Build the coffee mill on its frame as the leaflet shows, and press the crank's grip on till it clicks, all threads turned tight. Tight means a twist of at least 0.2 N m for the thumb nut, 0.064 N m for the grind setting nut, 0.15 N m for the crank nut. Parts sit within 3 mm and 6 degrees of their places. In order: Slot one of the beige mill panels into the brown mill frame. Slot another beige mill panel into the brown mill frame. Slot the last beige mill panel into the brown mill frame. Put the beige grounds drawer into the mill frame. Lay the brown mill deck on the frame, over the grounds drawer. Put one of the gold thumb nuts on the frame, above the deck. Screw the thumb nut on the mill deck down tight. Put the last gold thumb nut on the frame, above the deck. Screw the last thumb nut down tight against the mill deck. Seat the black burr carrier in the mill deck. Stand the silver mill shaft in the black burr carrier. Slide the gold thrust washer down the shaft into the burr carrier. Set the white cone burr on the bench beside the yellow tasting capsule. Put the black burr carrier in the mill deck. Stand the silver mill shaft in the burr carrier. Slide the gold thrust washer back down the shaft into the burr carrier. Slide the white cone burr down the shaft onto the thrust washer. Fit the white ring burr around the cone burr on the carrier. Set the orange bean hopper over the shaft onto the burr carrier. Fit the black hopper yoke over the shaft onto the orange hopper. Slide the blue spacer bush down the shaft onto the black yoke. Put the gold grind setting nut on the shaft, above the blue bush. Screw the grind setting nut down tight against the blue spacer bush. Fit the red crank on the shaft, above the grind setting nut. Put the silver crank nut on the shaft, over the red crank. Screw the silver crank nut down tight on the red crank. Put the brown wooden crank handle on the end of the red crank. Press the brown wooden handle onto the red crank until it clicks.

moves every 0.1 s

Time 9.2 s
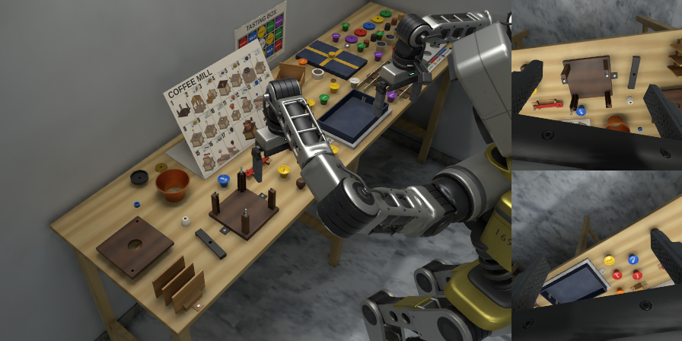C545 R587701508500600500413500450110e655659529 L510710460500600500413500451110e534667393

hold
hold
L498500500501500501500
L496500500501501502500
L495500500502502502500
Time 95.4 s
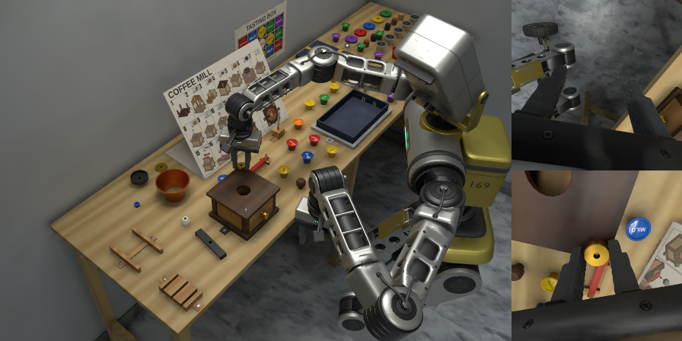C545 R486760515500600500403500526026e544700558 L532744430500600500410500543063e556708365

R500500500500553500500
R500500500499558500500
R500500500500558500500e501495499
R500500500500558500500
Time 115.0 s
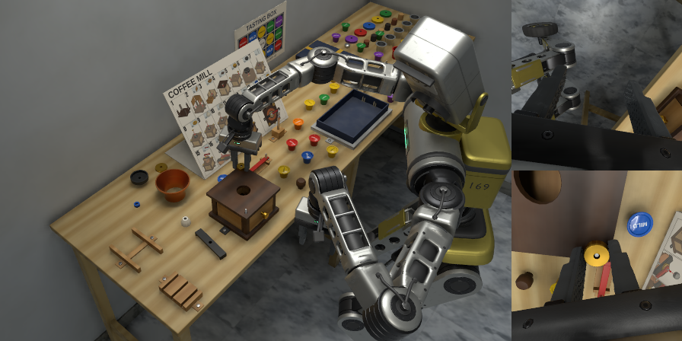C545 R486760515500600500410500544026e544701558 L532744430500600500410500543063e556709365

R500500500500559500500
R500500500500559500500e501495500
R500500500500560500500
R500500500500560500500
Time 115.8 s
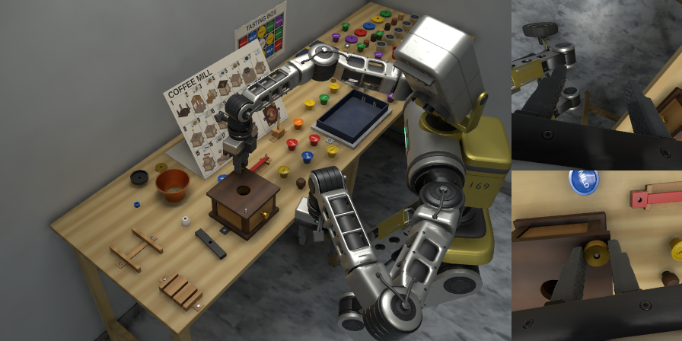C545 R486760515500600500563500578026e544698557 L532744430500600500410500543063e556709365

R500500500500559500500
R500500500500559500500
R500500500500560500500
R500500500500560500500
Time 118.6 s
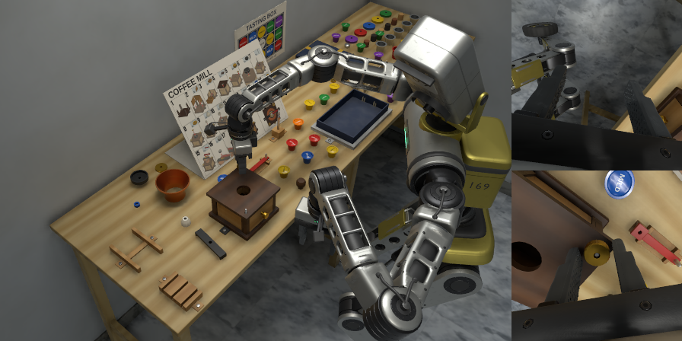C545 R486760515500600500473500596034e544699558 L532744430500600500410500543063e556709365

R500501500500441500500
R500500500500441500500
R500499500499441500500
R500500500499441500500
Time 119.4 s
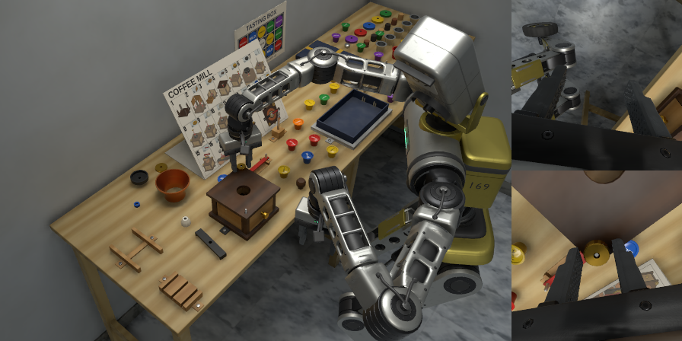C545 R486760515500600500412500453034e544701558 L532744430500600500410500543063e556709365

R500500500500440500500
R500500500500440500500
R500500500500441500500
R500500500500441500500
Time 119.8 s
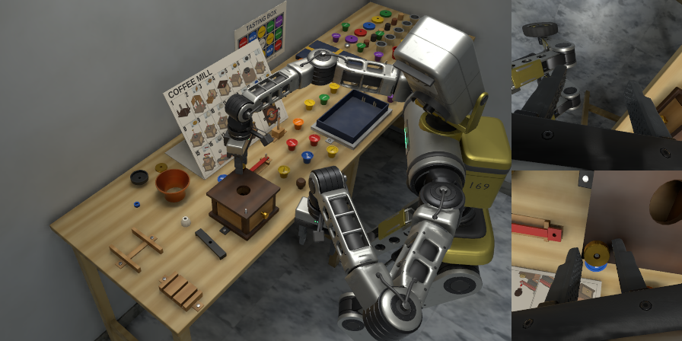C545 R486760515500600500482500402034e544702558 L532744430500600500410500543063e556709365

R500500500500441500500
R500500500500445500466
R500500500500466500500
R500500500500488500500
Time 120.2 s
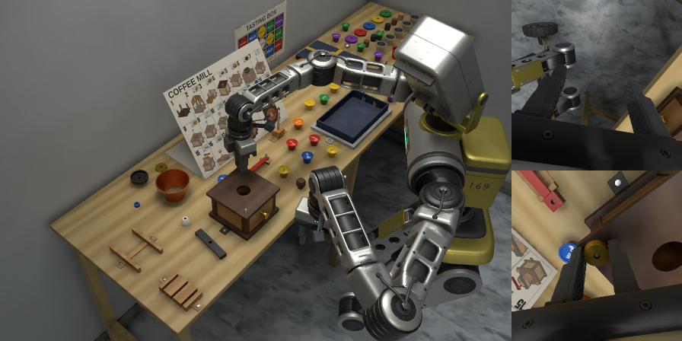C545 R486760515500600500544500410025e544703558 L532744430500600500410500543063e556709365

hold
R500501500500504500500
R500501500500523500500
R500501500500544500500
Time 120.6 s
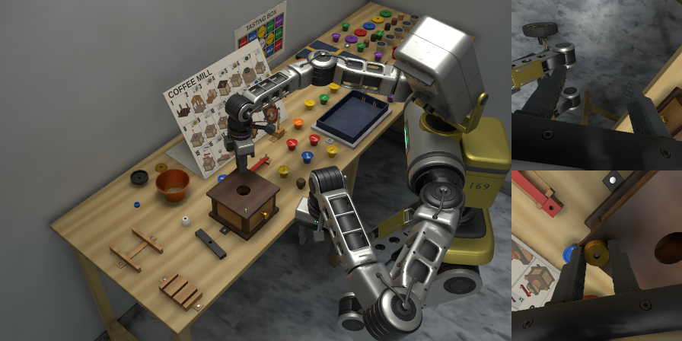C545 R486760515500600500522500402025e544703558 L532744430500600500410500543063e556709365

R500501500500553500500
R500501500500555500500
R500501500500556500500
R500501500500556500500
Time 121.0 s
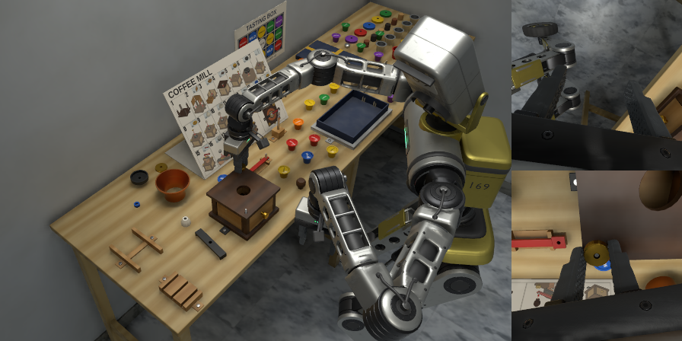C545 R486760515500600500443500418025e544703558 L532744430500600500410500543063e556709365

R500501500500555500500e500494499
R500501500500555500500
R500501500500556500500
R500501500500556500500
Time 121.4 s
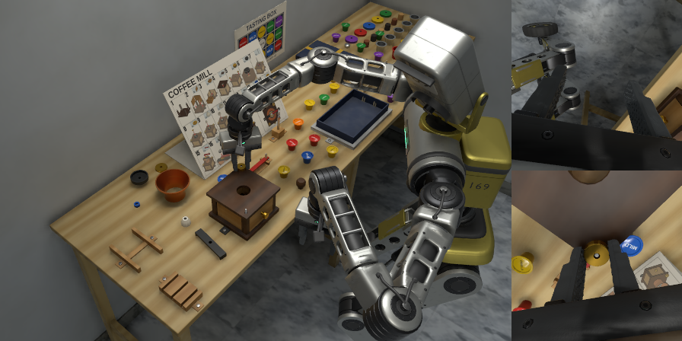C545 R486760515500600500401500488025e544701558 L532744430500600500410500543063e556709365

R500501500500555500500
R500501500500555500500
R500501500500556500500
R500501500500556500500
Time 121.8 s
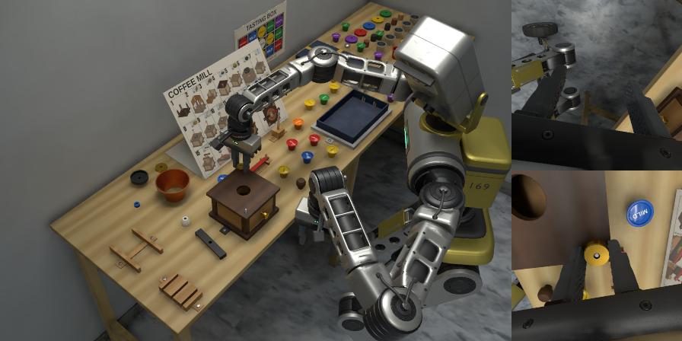C545 R486760515500600500424500565025e544700558 L532744430500600500410500543063e556709365

R500501500500555500500
R501501500500555500500
R501501500500555500500
R501501500500556500500
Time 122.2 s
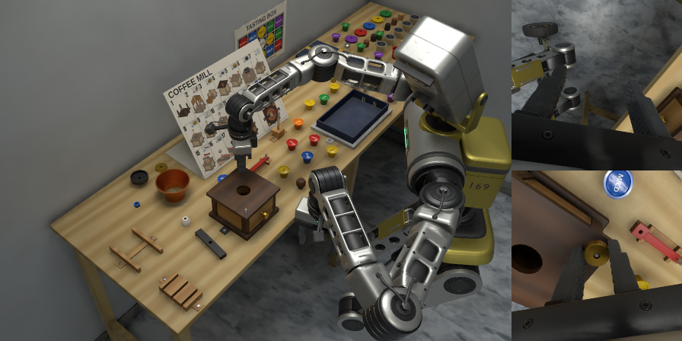C545 R486760515500600500497500600025e544699558 L532744430500600500410500543063e556709365

R500501500500556499500
R500501500500555499500
R500501500500555500500
R500500500500556500500e501493499
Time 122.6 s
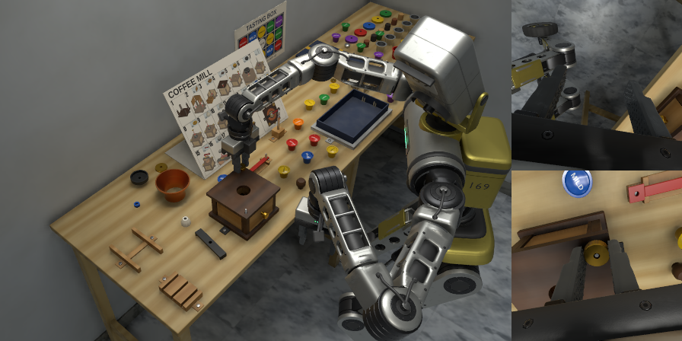C545 R486760515500600500572500569025e544698557 L532744430500600500410500543063e556709365

R500500500500556500500
R500501500500552500500
R500500500500533500500
hold
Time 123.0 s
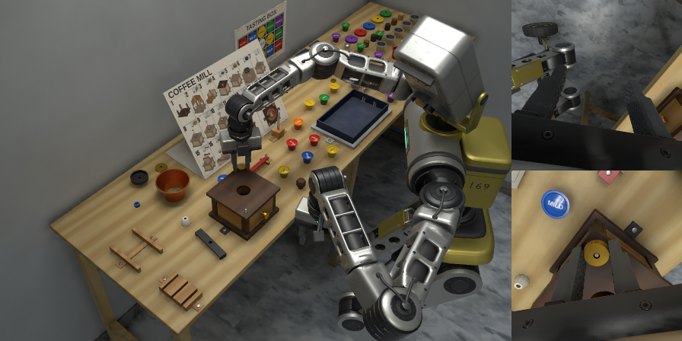C545 R486761515500600500599500517026e544696557 L532744430500600500410500543063e556709365

R500500500500503500500
hold
hold
R500500500500501500510
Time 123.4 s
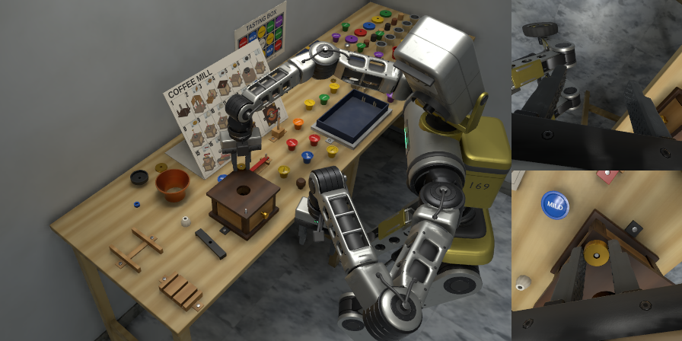C545 R486761515500600500599500516026e544696557 L532744430500600500410500543063e556709365

R500500500500501500508
hold
hold
R500500500500497500500
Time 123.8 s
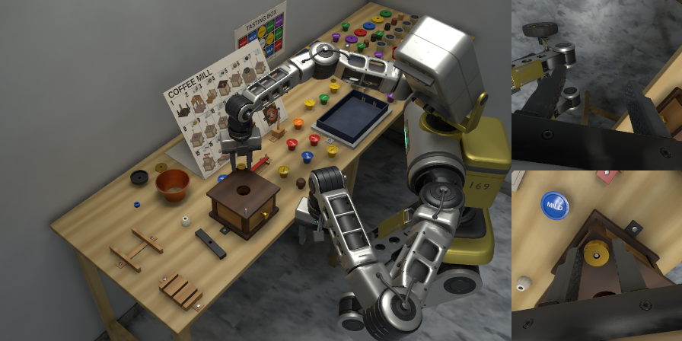C545 R486761515500600500599500516034e544696557 L532744430500600500410500543063e556709365

R500500500500484500500
R500500500500470500500
R500500500500464500500
R500500500500465500466
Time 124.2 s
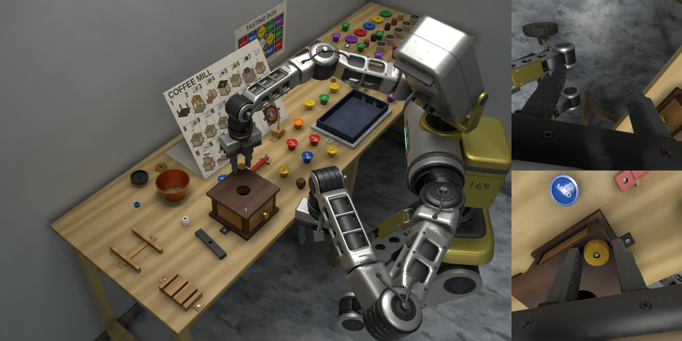C545 R486760515500600500583500556034e544697557 L532744430500600500410500543063e556709365

R500500500500478500500
hold
R500500500500499500500
R500500500500502500500
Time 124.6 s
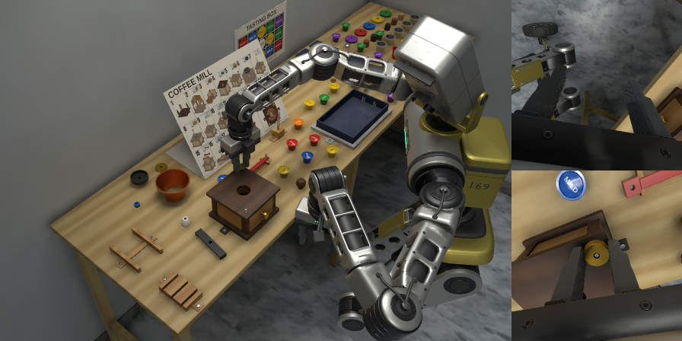C545 R486760515500600500575500566026e544697557 L532744430500600500410500543063e556709365

R500500500500512500500
R500500500500523500500
R500500500500529500500
R500500500500528500500
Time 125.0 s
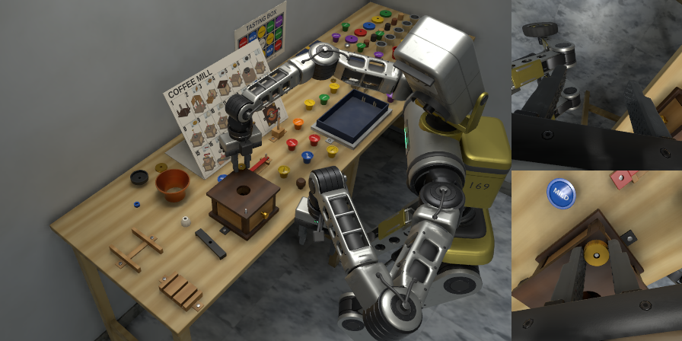C545 R486760515500600500593500538026e544697557 L532744430500600500410500543063e556709365

R500500500500517500500
hold
R500500500500502500500
hold
R500500501500503500500
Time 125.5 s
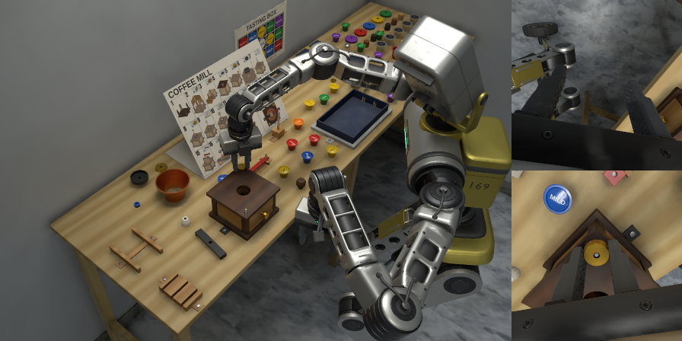C545 R486760515500600500596500529025e544696557 L532744430500600500410500543063e556709365

R500500501500512500500
R500500500500520500500
R500500500500516500500
hold
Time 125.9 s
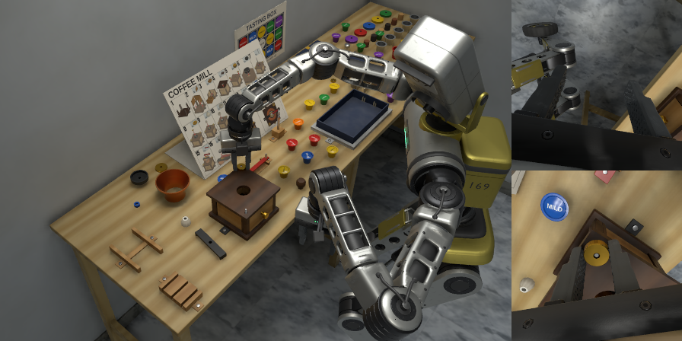C545 R486760515500600500599500510026e544696557 L532744430500600500410500543063e556709365

hold
R500500500500518500500
R500500500500535500500
R500500500500541500500
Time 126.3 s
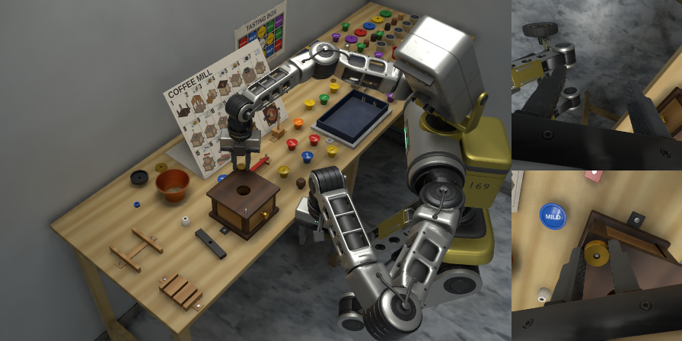C545 R486760515500600500599500484026e544696557 L532744430500600500410500543063e556709365

R500500500500539500510
R500500500500526500500
hold
hold
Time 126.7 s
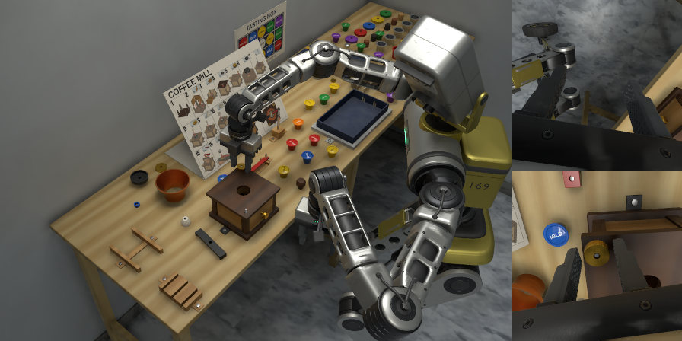C545 R486760515500600500586500449036e544695556 L532744430500600500410500543063e556709365

hold
hold
R501493500
R502486501
R506484506500498500500
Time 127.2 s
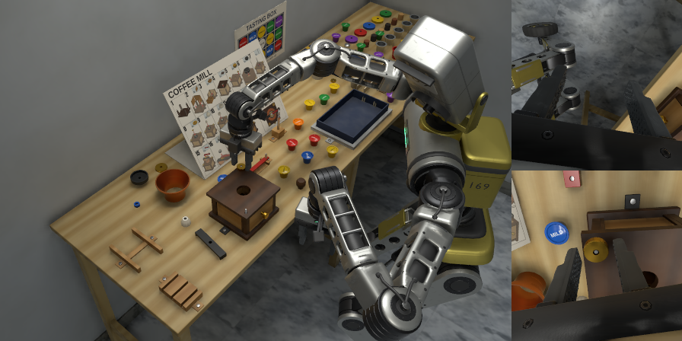C545 R487758515500600500586500449036e545693557 L532744430500600500410500543063e556709365

R513487513500496500500e508486518
R524492523500492500500
R533495531500489500503
R539498537500486499500
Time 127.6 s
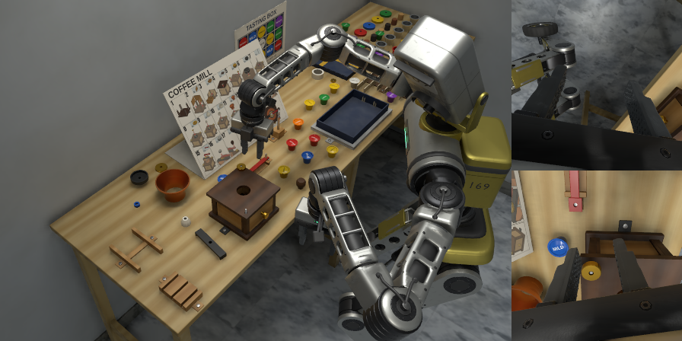C545 R496753524499600500591501459036e551688570 L532744430500600500410500543063e556709365

R542500540500484499500
R544502541500482500500
R544503541500480500500
R544504541500479499500
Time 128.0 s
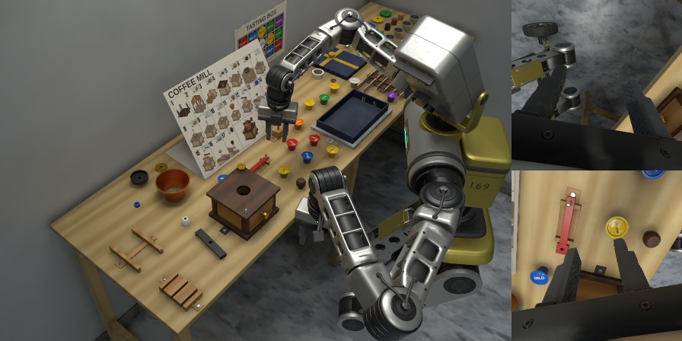C545 R516754541499600500599501484039e567687591 L532744430500600500410500543063e556709365

R543504541501478499500
R543504541501477499500
R544504541500476499500
R544504541500475499500
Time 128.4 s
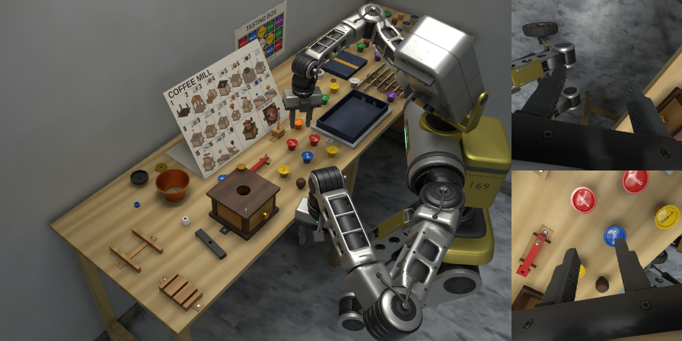C545 R535756559500600499598501519039e589693606 L532744430500600500410500543063e556709365

R544505542501474500500
R543505541501473500500
R543505541500473499500
R543505541500473499500
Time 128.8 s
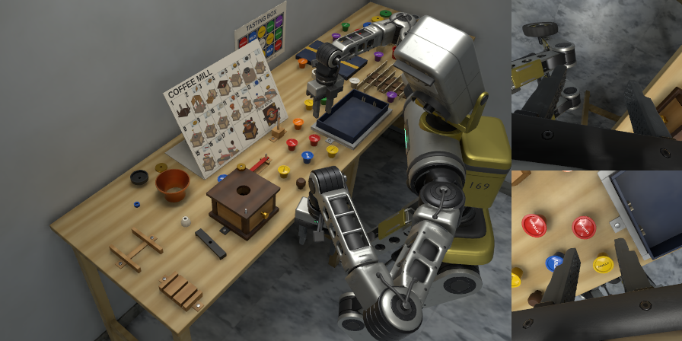C545 R554758576499600499583501556039e617704612 L532744430500600500410500543063e556709365

R544505541501473500500e564534492
R544505541501473500500e559536485
R543506541501472499500e553533480
R543506541500472499500e551517477
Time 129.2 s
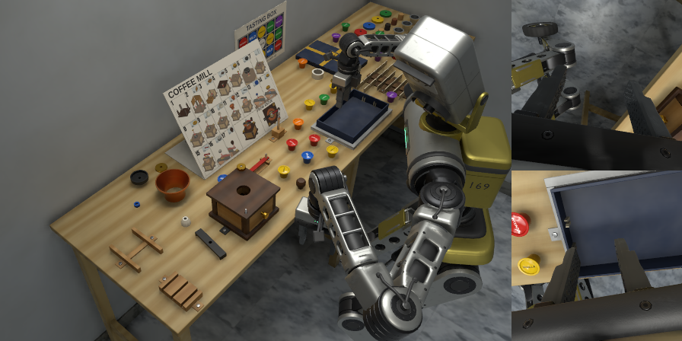C545 R573760593499600500553501585039e644719606 L532744430500600500410500543063e556709365

R544506542500472499500e549499476
R544505543501473499500e543492476
R543505542501473500500
R543506541501473500500
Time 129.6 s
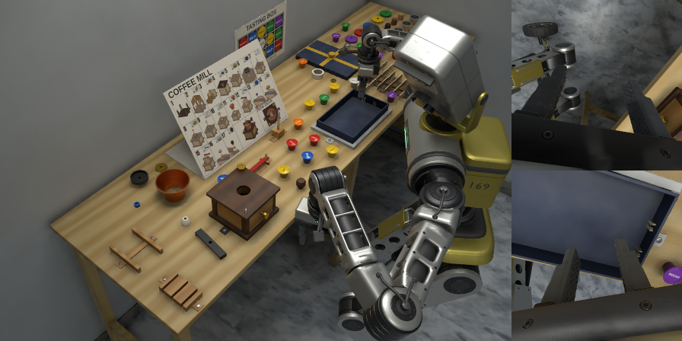C545 R593762611499600499515501599039e662718595 L532744430500600500410500543063e556709365

R544506541501474500500e524490480
R543506541501474499500e519489484
R543506541501475499500e514495487
R543506541500476500500e509498491
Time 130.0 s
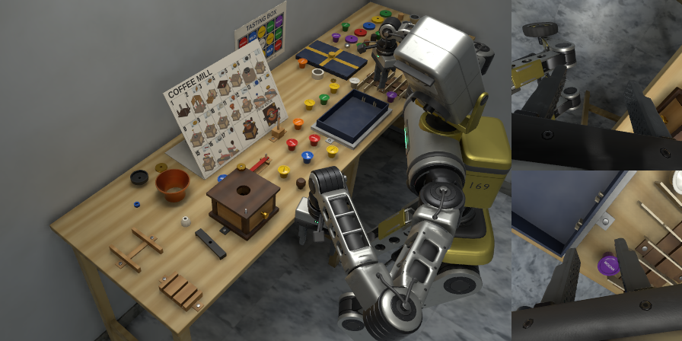C545 R612765629500600500477500597039e671716587 L532744430500600500410500543063e556709365

R543506540500477500500e505497495
R543507540501478500500e501498499
R543508540501479500500e498500502
R542508540500480500500e493499508
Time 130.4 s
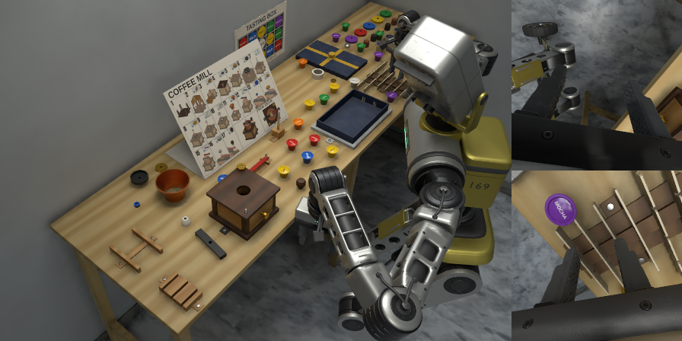C545 R632768646499600500447500585039e672715586 L532744430500600500410500543063e556709365

R541509540500481499500e489498512
R540510539501483499500e486500514
R537510537501486500500e482502516
R528510528501490500500
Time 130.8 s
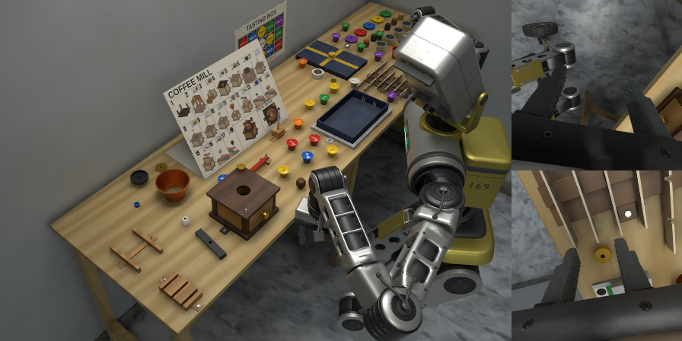C545 R650772662499600499428500569039e666715592 L532744430500600500410500543063e556709365

R518509518501493499500
R508506509
R501502504500499500500
hold
